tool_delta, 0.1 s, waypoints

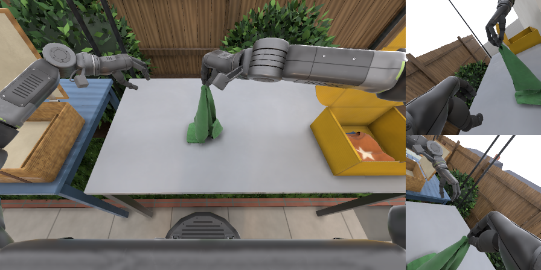R 14 328 430, -23 93 29, -57 -37 73, 0, tips 13 45 124, 21 53 126, 3 52 126, -13 47 122, -28 49 109. L -231 380 502, 38 90 23, -76 44 -47, 42, tips 15 -18 124, 21 -75 126, 4 -75 125, -12 -75 122, -27 -77 110. Base. Head 0 54. Camera 631, 0 82 57, 100 0 0

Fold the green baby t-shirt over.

R459436539503500500500t505532483i498480491m502489494r500500500 L517494531488496493499t500500500i500500500m500500500r500500500l500500500 B500500500 E500499
